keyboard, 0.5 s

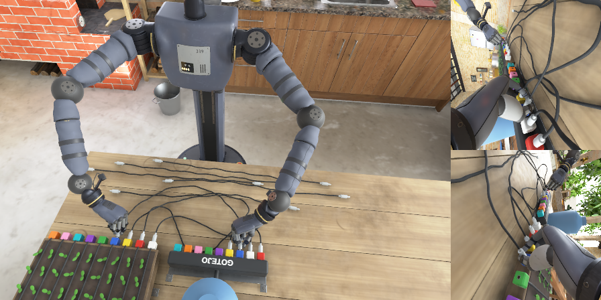R -382 942 353, -5 85 -52, 100 0 -10, 0, tips 17 36 124, 16 58 125, 6 45 63, -10 43 56, -22 42 51. L 59 948 309, -9 81 -59, 99 0 -15, 0, tips 18 -37 124, 20 -58 125, 7 -45 63, -10 -43 56, -22 -41 51. Base. Camera 990, 0 79 61, 100 -1 0

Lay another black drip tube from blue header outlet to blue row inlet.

R> w4 thumb 0 -29 11 index -4 27 12 L> w3 thumb 0 24 10 index 1 -24 11
